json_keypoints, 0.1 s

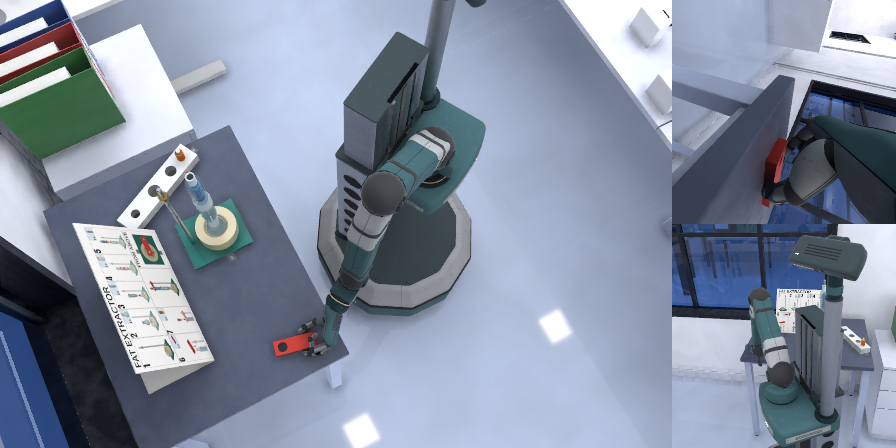R 36 -572 14, -56 -64 -53, 75 -66 0, 28, tips 15 17 125, 15 77 125, 7 43 74. Base. Camera 325 -796 1959, -20 27 -94, 83 56 -1
{"arm": {"points": [103.6, -495.5, 77.5, 18.1, -556.2, 14.3, 54.5, -588.2, 14.4], "thumb": [15.0, 16.8, 124.6], "index": [14.9, 77.3, 125.5], "middle": [6.5, 43.3, 74.2]}, "base": [0.0, 0.0, 0.000]}

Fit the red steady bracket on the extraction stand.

{"arm": {"points": [103.8, -494.1, 77.4, 20.8, -557.1, 14.2, 52.4, -584.8, 14.3], "thumb": [15.0, 21.8, 124.6], "index": [14.9, 72.3, 125.5], "middle": [6.6, 43.0, 74.0]}, "base": [-0.1, 0.0, 0.000]}
